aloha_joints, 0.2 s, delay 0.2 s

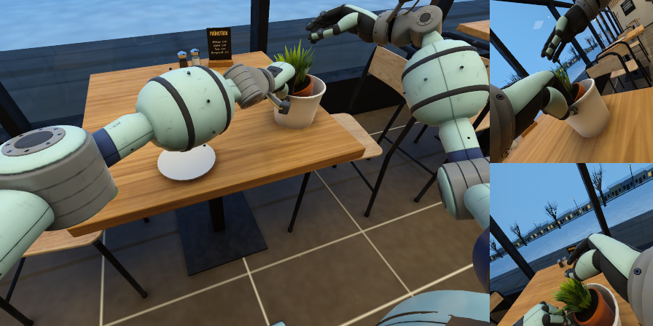R joints 44 45 1 78 86 -61 27, 673 -403 242, 36 84 -41, 93 -29 21, 4, tips 16 41 125, 21 67 125, 4 53 126, -13 59 122. L joints 82 -17 -89 48 48 -21 36, 638 -335 107, 33 -43 -84, -51 67 -54, 0, tips 16 -39 124, 17 -55 126, 6 -45 63, -11 -43 55. Torso joints 248. Camera 124 -28 442, 67 -25 -70, -34 -94 0
[1.436, -0.296, -1.553, 0.834, 0.834, -0.369, 0.633, 0.00, 0.016, -0.039, 0.124, 0.017, -0.055, 0.126, 0.006, -0.045, 0.063, -0.011, -0.043, 0.055, 0.769, 0.786, 0.014, 1.365, 1.494, -1.059, 0.468, 0.04, 0.016, 0.041, 0.125, 0.021, 0.067, 0.125, 0.004, 0.053, 0.126, -0.013, 0.059, 0.122, 0.248]

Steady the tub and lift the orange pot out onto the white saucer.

[1.436, -0.295, -1.553, 0.836, 0.831, -0.368, 0.634, 0.01, 0.015, -0.047, 0.121, 0.018, -0.046, 0.123, 0.006, -0.045, 0.062, -0.011, -0.043, 0.055, 0.768, 0.812, 0.027, 1.319, 1.525, -1.099, 0.399, 0.20, 0.015, 0.028, 0.125, 0.021, 0.065, 0.126, 0.004, 0.065, 0.126, -0.013, 0.067, 0.122, 0.248]
